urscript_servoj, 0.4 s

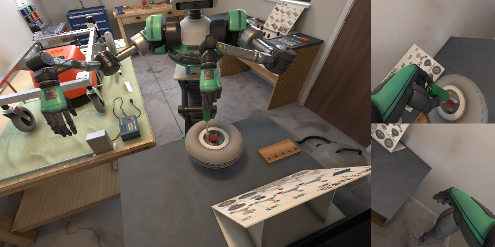R joints 64 52 -23 66 72 -87 -29, 583 -436 281, 0 0 -100, 89 46 0, 95, tips 15 -8 124, 21 102 126, 4 102 125, -12 103 122, -27 100 104. L joints 80 34 -67 117 44 -101 72, 482 55 273, 9 3 -100, -99 -6 -9, 14, tips 15 -26 124, 15 -65 125, 7 -45 63, -10 -43 56, -22 -42 51. Torso joints 319. Base. Camera 1016 50 690, -72 -11 -69, -8 99 -7
servoj([1.1206, 0.9001, -0.3978, 1.1565, 1.2488, -1.5167, -0.5072]) # right
rq_move(2) # right
set_thumb([0.015, -0.008, 0.124]) # right
set_index([0.021, 0.102, 0.126]) # right
set_middle([0.004, 0.102, 0.125]) # right
set_ring([-0.012, 0.103, 0.122]) # right
set_little([-0.027, 0.100, 0.104]) # right
servoj([1.4044, 0.5919, -1.1778, 2.0418, 0.7751, -1.7551, 1.2611]) # left
rq_move(217) # left
set_thumb([0.015, -0.026, 0.124]) # left
set_index([0.015, -0.065, 0.125]) # left
set_middle([0.007, -0.045, 0.063]) # left
set_ring([-0.010, -0.043, 0.056]) # left
set_little([-0.022, -0.042, 0.051]) # left
set_torso([0.319])
set_base([0.000, 0.000, 0.0000])

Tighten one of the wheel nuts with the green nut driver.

servoj([1.1240, 0.8978, -0.3995, 1.1519, 1.2470, -1.5168, -0.5089]) # right
set_thumb([0.015, -0.009, 0.124]) # right
set_index([0.021, 0.102, 0.125]) # right
set_little([-0.028, 0.102, 0.104]) # right
servoj([1.3783, 0.6519, -1.1589, 2.0649, 0.8114, -1.6386, 1.1294]) # left
rq_move(255) # left
set_thumb([0.016, -0.040, 0.121]) # left
set_index([0.017, -0.052, 0.121]) # left
set_middle([0.007, -0.045, 0.062]) # left
set_ring([-0.010, -0.043, 0.055]) # left
set_little([-0.021, -0.041, 0.052]) # left
set_base([0.000, 0.000, -0.0003])
